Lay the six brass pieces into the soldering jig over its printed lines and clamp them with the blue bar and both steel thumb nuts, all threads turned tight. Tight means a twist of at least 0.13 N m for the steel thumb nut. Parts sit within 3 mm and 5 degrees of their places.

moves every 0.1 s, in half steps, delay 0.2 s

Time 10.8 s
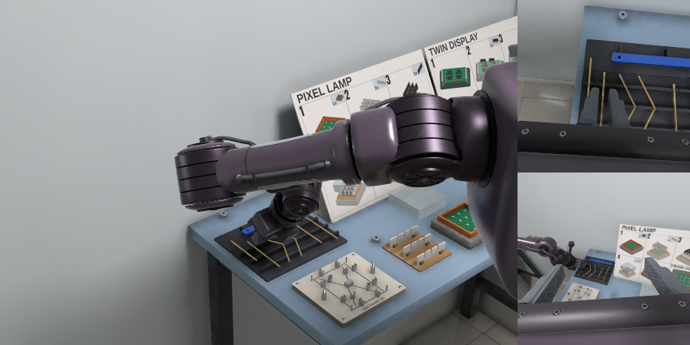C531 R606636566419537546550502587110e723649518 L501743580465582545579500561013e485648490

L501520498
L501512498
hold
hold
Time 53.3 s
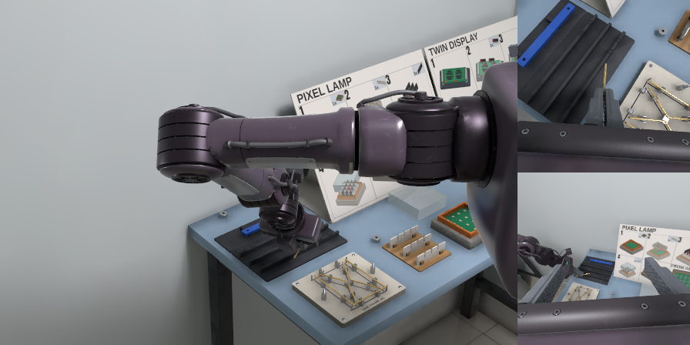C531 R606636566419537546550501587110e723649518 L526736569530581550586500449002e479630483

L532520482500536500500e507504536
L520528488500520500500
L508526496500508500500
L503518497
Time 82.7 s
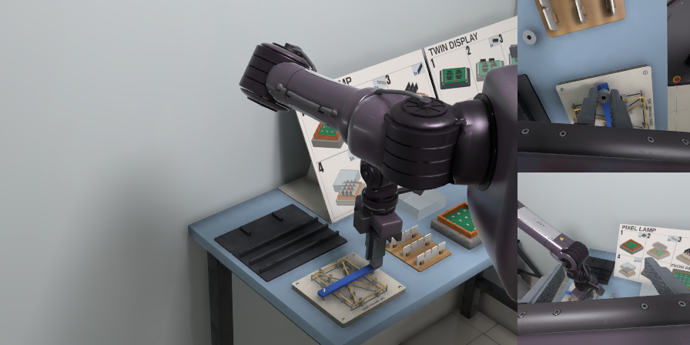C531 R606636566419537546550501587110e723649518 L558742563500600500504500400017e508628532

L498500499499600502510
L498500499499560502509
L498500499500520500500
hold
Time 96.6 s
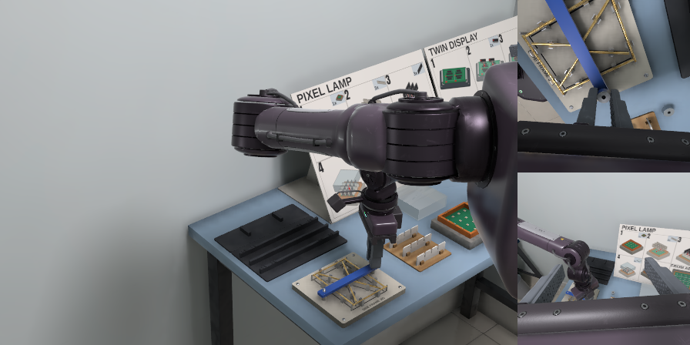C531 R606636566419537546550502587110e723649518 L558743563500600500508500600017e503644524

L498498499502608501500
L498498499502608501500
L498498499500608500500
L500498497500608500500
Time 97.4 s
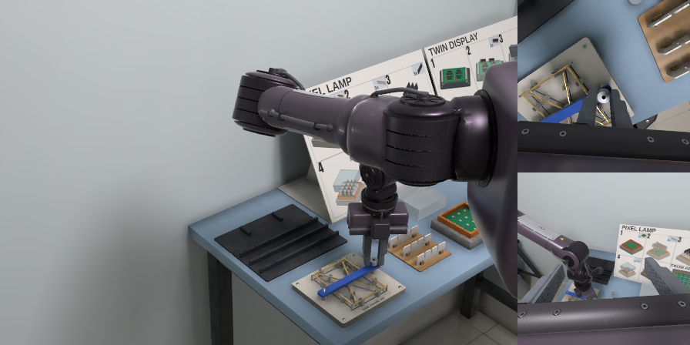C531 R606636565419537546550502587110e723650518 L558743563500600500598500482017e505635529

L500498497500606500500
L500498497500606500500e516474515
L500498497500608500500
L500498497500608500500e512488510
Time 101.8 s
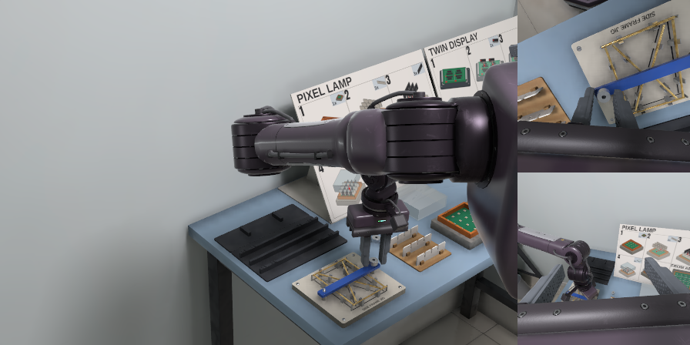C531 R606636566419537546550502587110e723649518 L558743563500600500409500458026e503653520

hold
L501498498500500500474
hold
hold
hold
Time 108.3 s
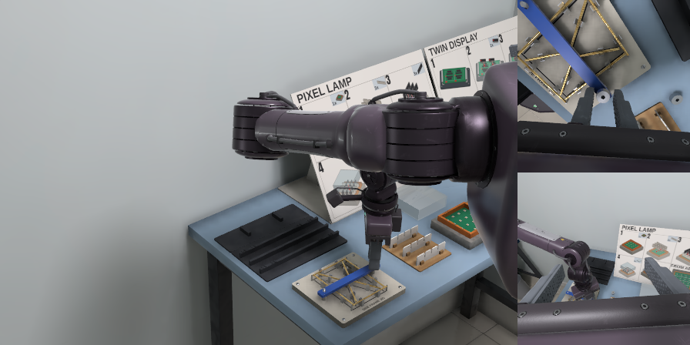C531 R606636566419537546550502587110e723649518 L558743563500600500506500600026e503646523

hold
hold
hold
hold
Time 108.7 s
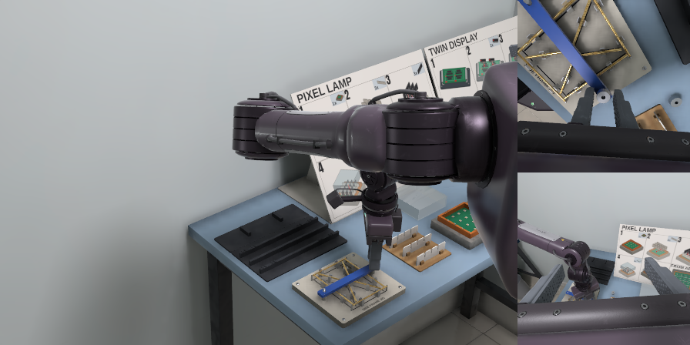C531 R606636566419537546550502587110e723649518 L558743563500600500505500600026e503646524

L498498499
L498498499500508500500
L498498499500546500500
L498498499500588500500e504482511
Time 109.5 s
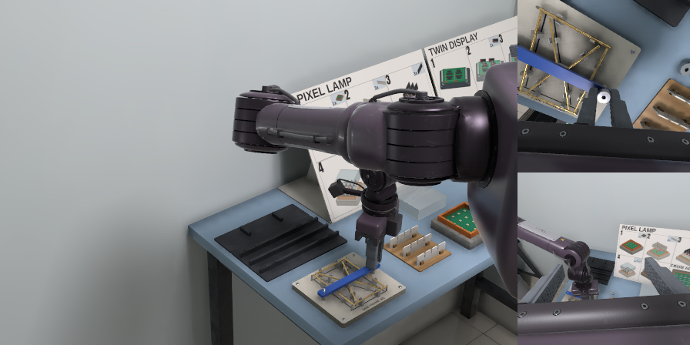C531 R606636566419537546550501587110e723649518 L558743563500600500566500575017e503643525

L500498500500608500500
L500498500500608500500
L500498500500606500500
L500498500500606500500
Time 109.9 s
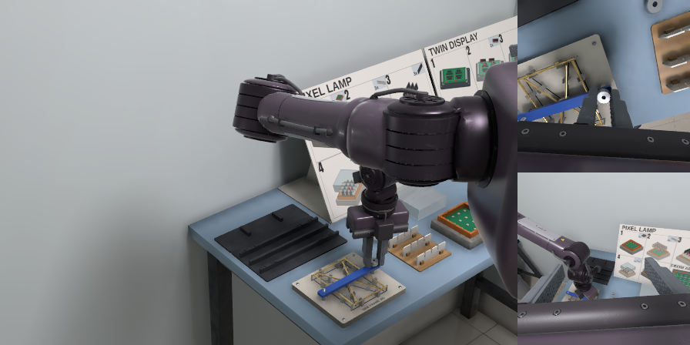C531 R606636565419537546550501587110e723649518 L558743563500600500600500502017e504638528

L500498500500608500500e512478514
L500498500500608500500
L500498497500608500500
L498498499500608500500
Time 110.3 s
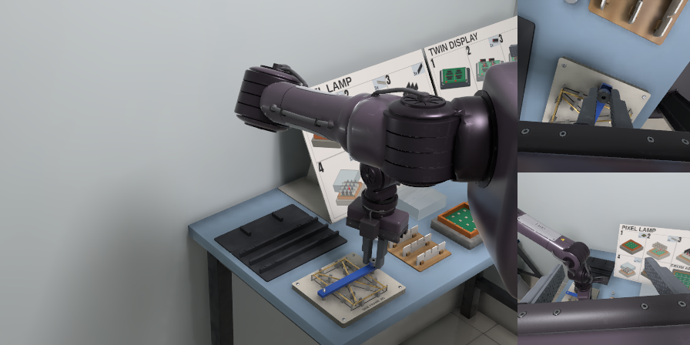C531 R606636566419537546550501587110e723649518 L558743563500600500569500428017e506634530

L498498499500608500500e516472515
L498498499500608500500
L500498500500608500500
L501498498500602500510
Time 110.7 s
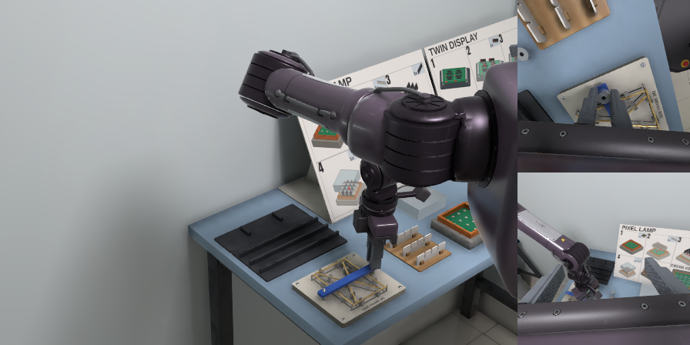C531 R606636565419537546550501587110e723649518 L558743563499600500494500400017e508628532

L501498498500564500508
hold
hold
hold
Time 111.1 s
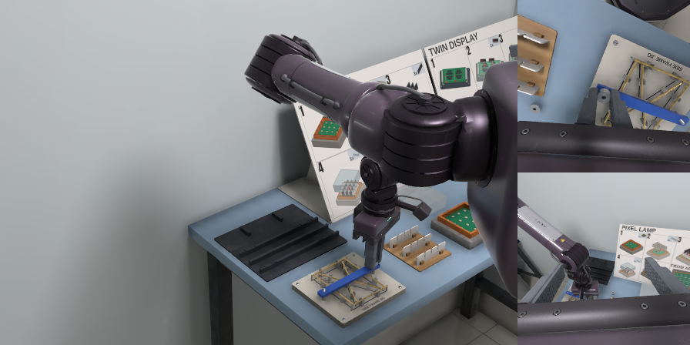C531 R606636566419537546550502587110e723649518 L558743563499600500439500420016e510625534

L500498497
hold
hold
L498478499
L500458500500494500506
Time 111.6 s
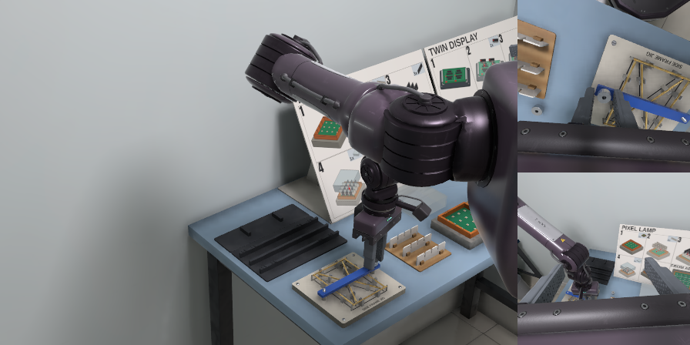C531 R606636566419537546550502587110e723649518 L558743563499600500439500420025e510625534

L503456513501462498500
L504464524500430500500
L506478531500412500500
L509492533500406500500
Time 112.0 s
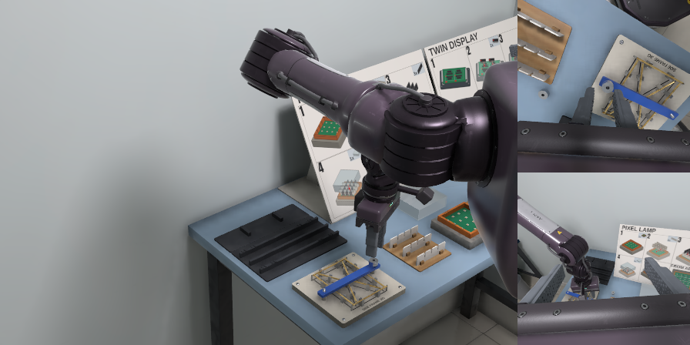C531 R606636565419537546550501587110e723649518 L559734566500600500464500407031e508622532

L508498532500404500500
L508500532500404500500e517520511
L508500532500406500500e520518513
Re499500502 L508498532503404500500e520520511
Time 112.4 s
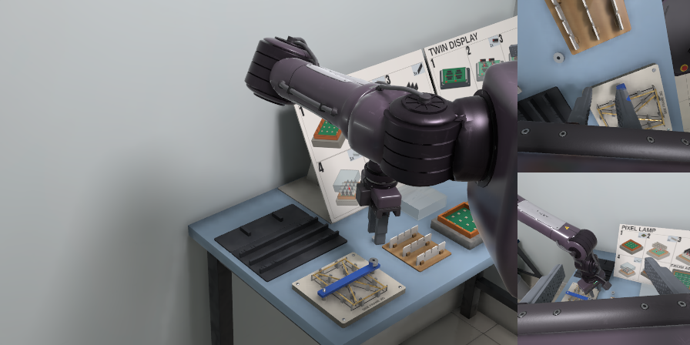C531 R606636566419537546550502587110e723649518 L560734574500600500536500407031e510627534

L506498533502404501500
L506498533500404500500
L508500532501404498500
L508498532501404498500
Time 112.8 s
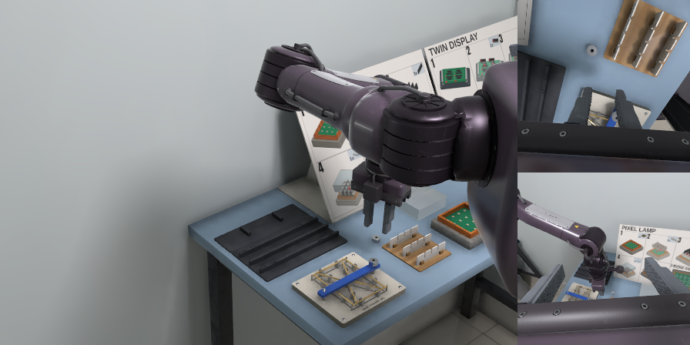C531 R606636566419537546550501587110e724649518 L562734582500600500590500456031e514632536

L508500532500406500500
L505504532500406500500
L507518529500412500500
L506530525500426500500
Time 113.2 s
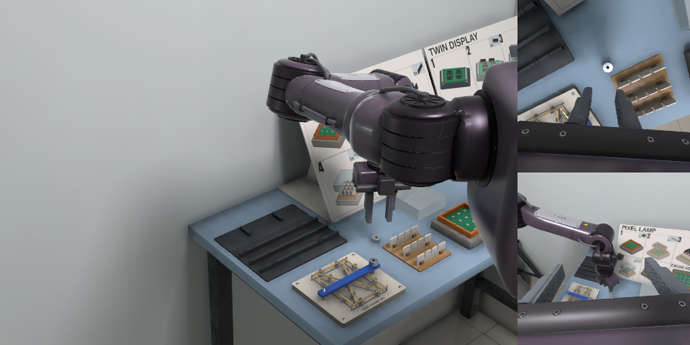C531 R606636566419537546550502587110e724649518 L564734590501600500596499528031e519637538

L503534515502454501500
L502534504502482501500
L500520497
hold
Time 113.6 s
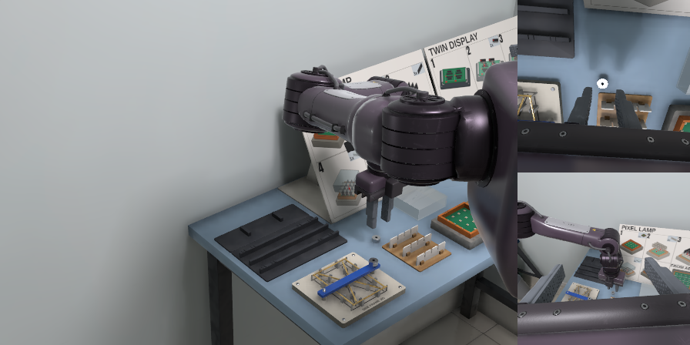C531 R606636566419537546550502587110e724649518 L565742594500600500579500561031e524643539

L498498499
hold
L500502497
L498512496
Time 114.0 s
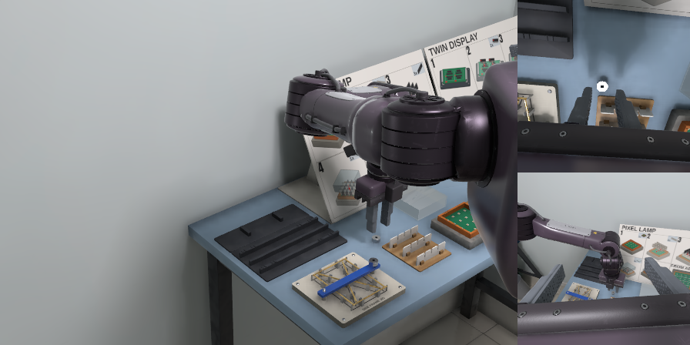C531 R606636565419537546550501587110e724649518 L565743594500600500579500561031e524643539

L495524496
L495526496
L497524497
L500520497
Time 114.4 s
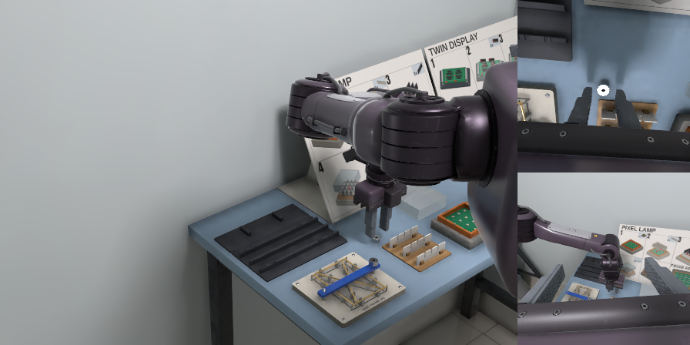C531 R606636566419537546550502587110e724649518 L564747594500600500579500561031e525646539

L500518497
hold
L500502497
hold
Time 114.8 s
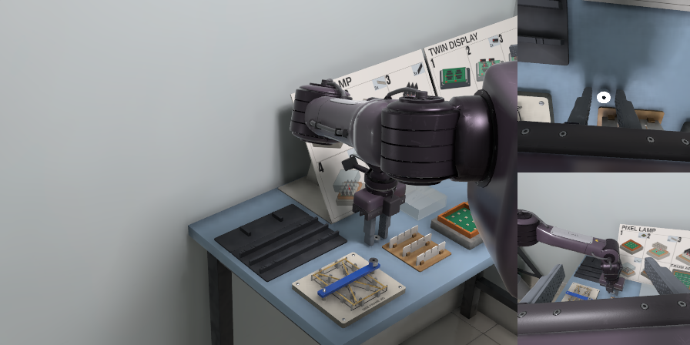C531 R606636566419537546550502587110e724649518 L564751594500600500579500561031e527648539

hold
L498498499500500500469
hold
hold
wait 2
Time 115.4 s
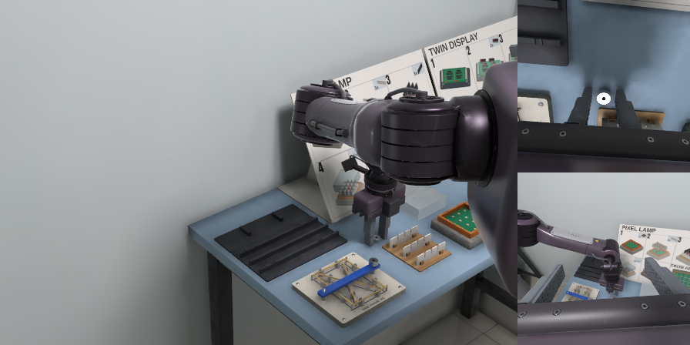C531 R606636566419537546550502587110e724649518 L564751594500600500579500561025e527648539

hold
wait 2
L500476497
L499452494500496500500
L491428485500480500500e468466498
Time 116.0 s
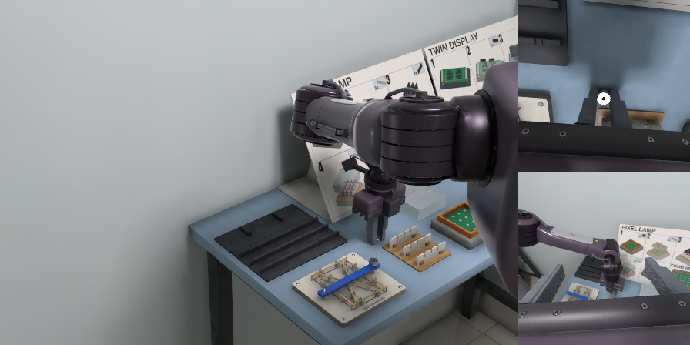C531 R606636566419537546550502587110e724649518 L564751594500600500579500561016e526647539

L484420472500460500500e455464489
L473440457500432500500
L465472444498412499500
L462494441498404499500e449502464
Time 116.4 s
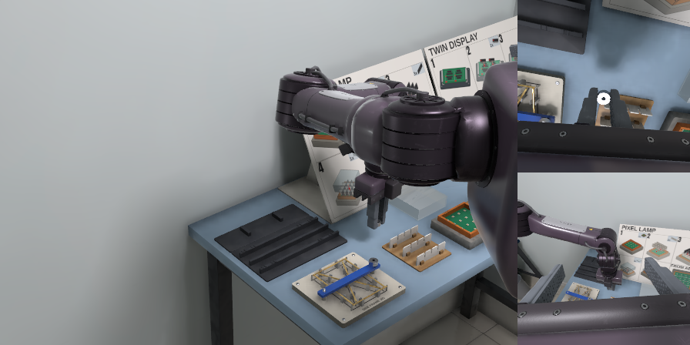C531 R607636566419537546550502587110e724649518 L561734588500600501556499583016e515641535

L462498441500402500500e454498465
L464500440500402500500e457488468
L465500438498402499500e458492463
L465498441498400499500e460504457
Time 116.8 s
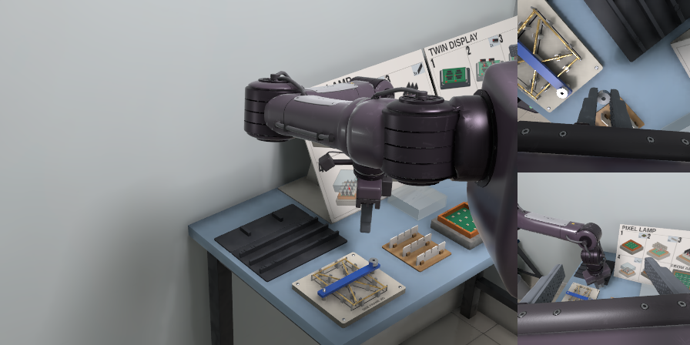C531 R606636566419537546550501587110e724649518 L554734577500600501494499600016e503640526

L464500440498400499500e461508453
L462500441500402500500e462504451
L465500441500402500500e465500451
L465498441498402499500
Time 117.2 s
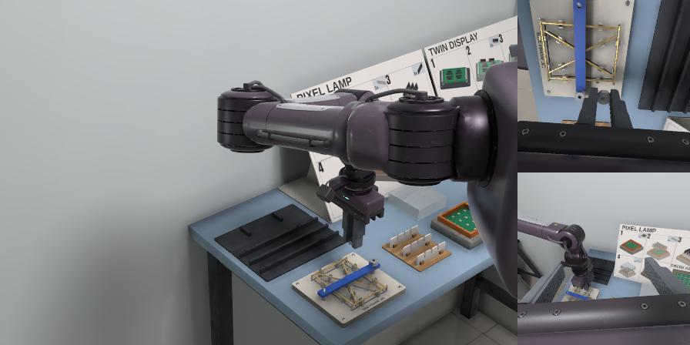C531 R606636566419537546550502587110e724649518 L544734562500600501420500561016e493640515

L465498441498402499500
L465500441500404500500
L467504445500410500500
L475512457500428500500
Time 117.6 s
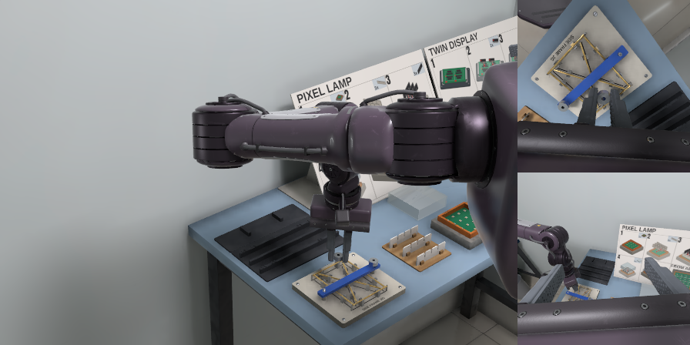C531 R606636566419537546550501587110e723649518 L536734550500600500401500490016e486639502

L483522471500450500500
L491530485500474500500
L498530493500490500500
L501518496
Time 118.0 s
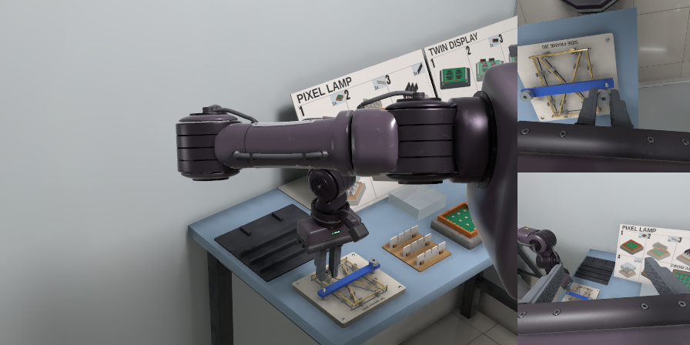C531 R606636565419537546550501587110e723649518 L532739543500600500413500451016e483639496

hold
L501498498500500500500
hold
L501498498
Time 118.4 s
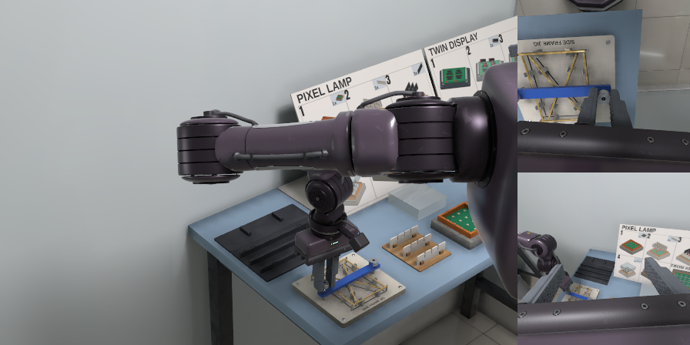C531 R606636566419537546550502587110e723649518 L532741543500600500413500450016e484640496

L501500498
L501502498
L503504497
L503504497
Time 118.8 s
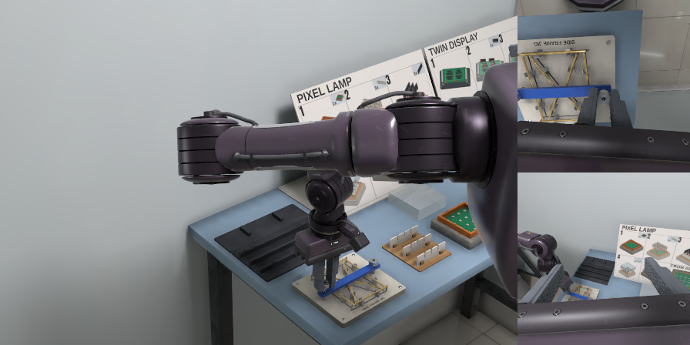C531 R606636566419537546550501587110e723649518 L532742543500600500413500450016e484641496

L501504498
L501504498
L501502498
hold
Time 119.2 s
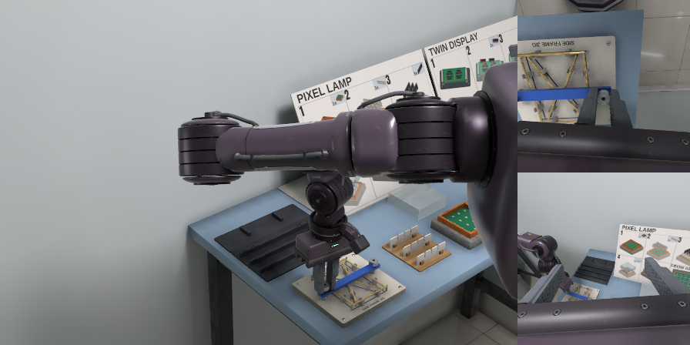C531 R606636565419537546550501587110e723649518 L532743543500600500413500450016e484641496

hold
L501500498500544500500
L501500498500590500500
L501500498500604500500
L501502498500606500500
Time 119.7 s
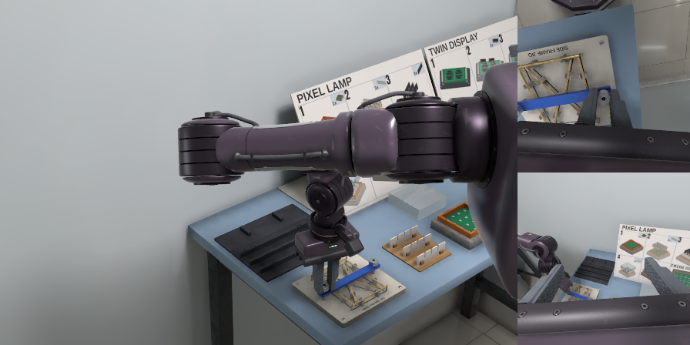C531 R606636566419537546550501587110e723649518 L532743543500600500402500481016e484641496

L501502498500606500500
L501502498500606500500e501492508
L501502498500606500500
L501502498500604500500
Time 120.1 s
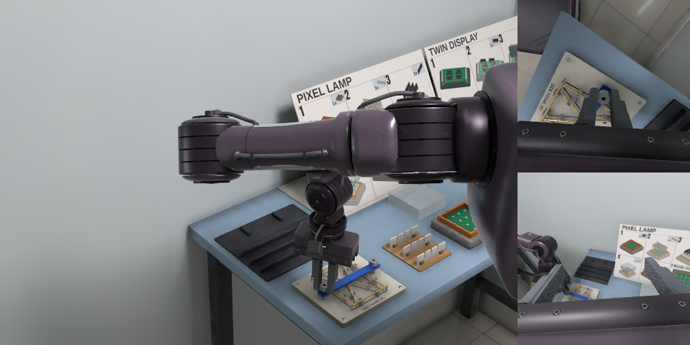C531 R606636565419537546550501587110e723649518 L532743543500600500419500559016e484640497

L501502498500604500500
L501502498500606500500
L503502500500606500500
L503502500500606500500e503492513
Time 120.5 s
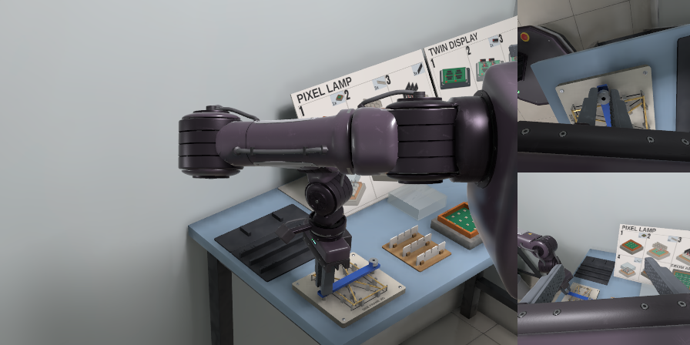C531 R606636566419537546550501587110e723649518 L532743543500600500497500600016e484639498

L503502500500604500500
L504502498500604500500
L503502497500606500500
L503502497500606500500
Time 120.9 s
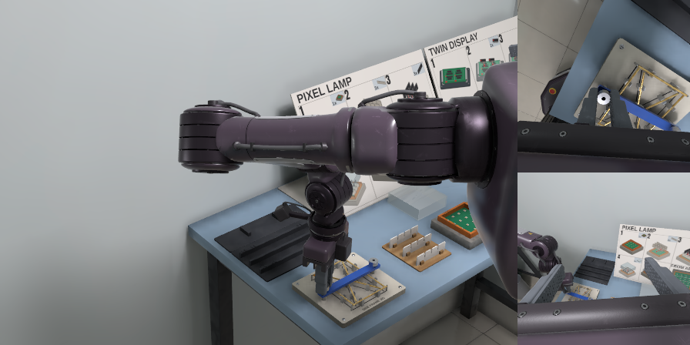C531 R606636566419537546550501587110e723649518 L532743543500600500570500572016e484637499

L503502497500604500500
L503502497500606500500e501492508
L503502497500606500500
L503502497500606500500
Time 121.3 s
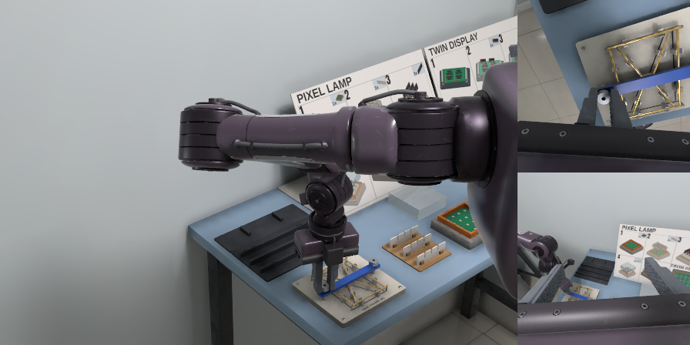C531 R606636566419537546550501587110e723649518 L532743543500600500600500509016e484636500

L503502497500604500500
L503502497500604500500
L501502496500606500500e504492511
L501502496500606500500
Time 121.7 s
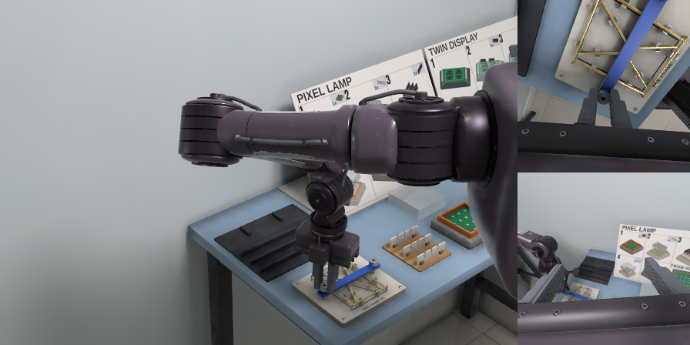C531 R606636565419537546550501587110e723649518 L532743543500600500568500427016e484635501

L501502496500604500500
L501502496500604500500
L501502496500606500500
L500502497500598500510
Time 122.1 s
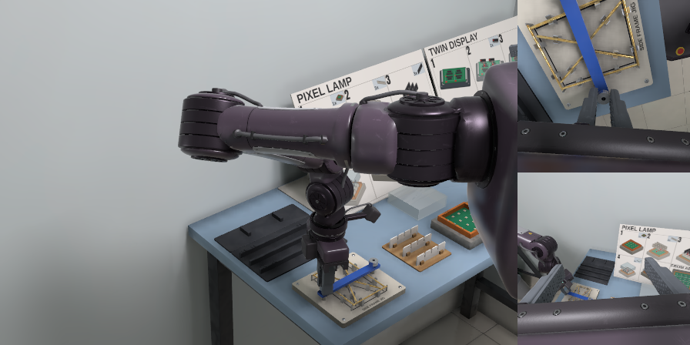C531 R606636566419537546550502587110e723649518 L532743543500600501504501400016e485634501

L500502497500560500500
hold
hold
hold
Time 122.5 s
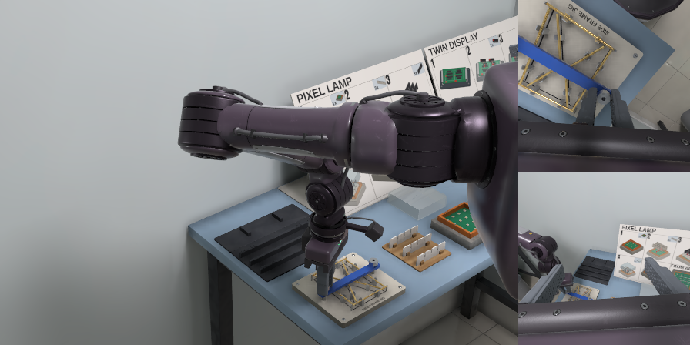C531 R606636566419537546550501587110e723649518 L532743543500600500458501409026e485633502

hold
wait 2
L501498498500456500500e504496508
L501496498500410500500
L501496498500396500500
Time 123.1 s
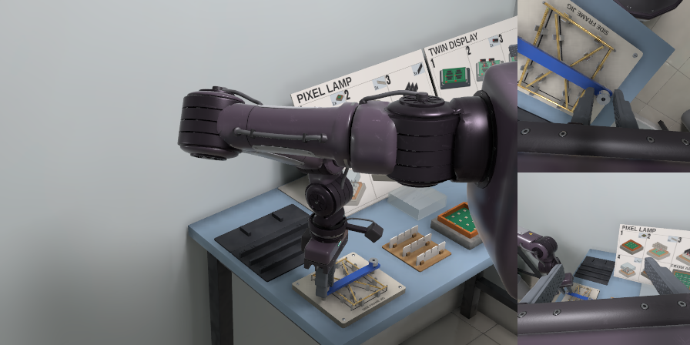C531 R606636565419537546550501587110e723649518 L532743543500600500463500407026e485633502

L501498498500396500500
L500496500500396500500
L501496498500396500500
L501498498500394500500
